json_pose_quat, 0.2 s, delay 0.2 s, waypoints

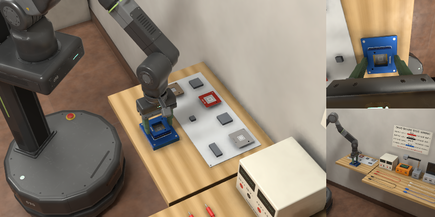R 607 -143 43, 0 0 -100, -64 -77 0, 66. Camera 1037 -925 1054, -32 61 -72, 91 41 -5
{"arm": {"position": [0.607, -0.143, 0.043], "rotation": [0.000, 0.941, -0.338, -0.001], "gripper": 0.066}}

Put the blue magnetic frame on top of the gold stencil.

{"arm": {"position": [0.607, -0.143, 0.058], "rotation": [0.000, 0.939, -0.343, 0.000], "gripper": 0.080}}
